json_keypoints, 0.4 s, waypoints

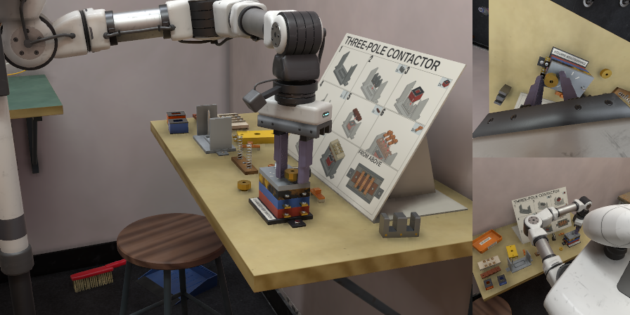R 467 -507 82, 0 0 -100, -23 97 0, 32. Base. Camera -180 -1173 424, 59 74 -32, 78 -62 0
{"arm": {"points": [467.8, -506.4, 202.0, 473.3, -531.8, 82.1, 461.4, -481.6, 82.0]}, "base": [0.0, 0.0, 0.000]}

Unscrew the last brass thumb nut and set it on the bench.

{"arm": {"points": [468.0, -507.3, 203.8, 450.9, -527.1, 83.9, 483.8, -487.3, 83.8]}, "base": [0.0, 0.1, 0.000]}
